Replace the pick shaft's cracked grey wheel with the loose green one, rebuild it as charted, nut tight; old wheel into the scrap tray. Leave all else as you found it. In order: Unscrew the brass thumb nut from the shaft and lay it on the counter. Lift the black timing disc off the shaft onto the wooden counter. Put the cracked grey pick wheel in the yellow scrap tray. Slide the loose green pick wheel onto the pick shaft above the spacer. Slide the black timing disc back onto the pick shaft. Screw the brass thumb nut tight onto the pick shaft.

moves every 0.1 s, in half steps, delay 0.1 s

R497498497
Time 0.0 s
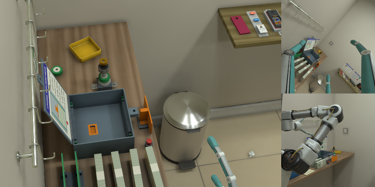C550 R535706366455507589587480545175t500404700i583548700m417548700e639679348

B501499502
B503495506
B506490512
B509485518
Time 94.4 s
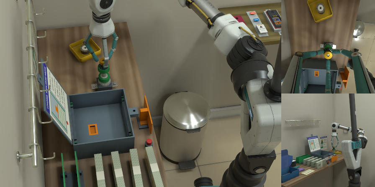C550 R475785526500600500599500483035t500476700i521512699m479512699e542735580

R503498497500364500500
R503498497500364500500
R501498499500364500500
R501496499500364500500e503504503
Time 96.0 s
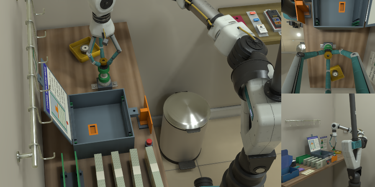C550 R475785526500600500404500529028t500480700i518510699m482510699e541738579

Rt500508497i491495497m509495497
hold
Rt500507498i491494497m509495497
R501496499500506500500
R501496499500528500500e506494503
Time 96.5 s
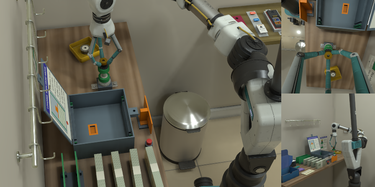C550 R475785526500600500403500525025t500482699i517510699m483510699e541738579

R501496499500556500500
R503496497500590500500
R503496497500616500500
R500498497500630500500
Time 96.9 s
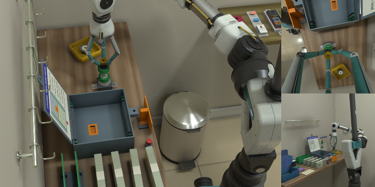C550 R475785526500600500413500550025t500481699i517509699m484510699e542737580

R501496499500636500500i490496497
R501496499501636501500e506492503
R501496499501636501500
R501496499501636501500
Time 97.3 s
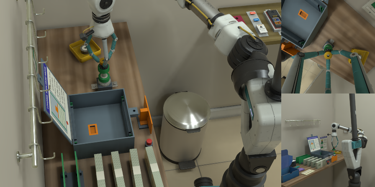C550 R475785526500600500483500599025t500481699i516509699m483510699e542737579

R501498499500638500500
R501498499500638500500
R501498499500638500500
R501496499500636500500e506492503
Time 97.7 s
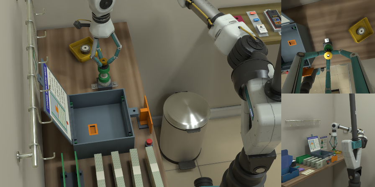C550 R475785526500600500560500580025t500481699i516510699m483510699e542736580

R501496499501636501500
R504496499501638501500
R504498499500638500500
R504498499500638500500
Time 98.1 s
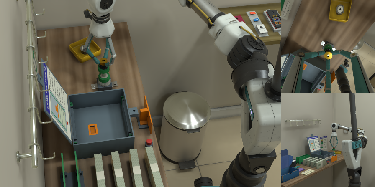C550 R475786526500600500599500511025t500482699i516510699m483510699e542735580

R503498497500636500500
R503496497500636500500e501496501
R503496497500636500500
R503496497500638500500
